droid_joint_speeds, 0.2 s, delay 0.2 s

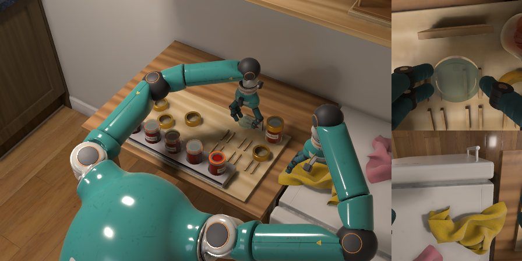R joints 151 103 -86 113 122 -113 -43, 375 -344 236, 0 1 -100, 0 100 1, 126, tips 0 -75 146, 12 74 147, -12 74 147. L joints 127 32 -75 61 -82 97 -40, 593 -5 86, 1 1 -100, -14 -99 -1, 47, tips 0 33 145, 12 -32 146, -12 -32 146. Torso joints 366. Base. Camera -513 -597 1383, 55 40 -73, 56 -83 -4

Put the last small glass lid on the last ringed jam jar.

[-0.03, -0.06, -0.01, -0.08, 0.09, 0.03, 0.05, 0.10, 0.000, 0.060, 0.000, 0.000, -0.060, 0.000, 0.000, -0.060, 0.000, -0.02, 0.08, 0.05, 0.08, 0.03, -0.04, 0.06, 0.74, 0.000, 0.000, 0.000, 0.000, 0.000, 0.000, 0.000, 0.000, 0.000, 0.000, 0.000, 0.000, 0.00]
